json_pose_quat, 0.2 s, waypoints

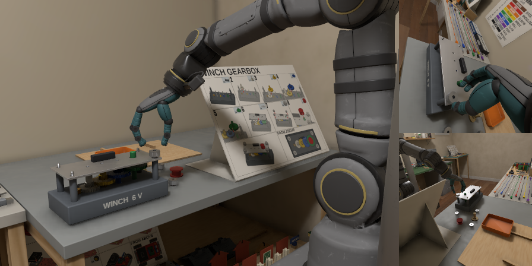R 452 92 122, 0 0 -100, 71 70 0, 32, tips 12 17 105, 20 62 105, 6 62 105. Base. Camera -160 508 290, 73 -65 -20, -67 -75 -1
{"arm": {"position": [0.452, 0.092, 0.122], "rotation": [0.002, 0.385, 0.923, 0.001], "gripper": 0.032, "thumb": [0.012, 0.017, 0.105], "index": [0.020, 0.062, 0.105], "middle": [0.006, 0.062, 0.105]}, "base": [0.000, 0.000, 0.000]}

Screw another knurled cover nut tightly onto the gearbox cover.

{"arm": {"position": [0.530, 0.094, 0.115], "rotation": [-0.002, 0.238, 0.971, 0.001], "gripper": 0.033, "thumb": [0.011, 0.017, 0.105], "index": [0.020, 0.062, 0.106], "middle": [0.006, 0.061, 0.105]}, "base": [0.000, 0.000, 0.001]}
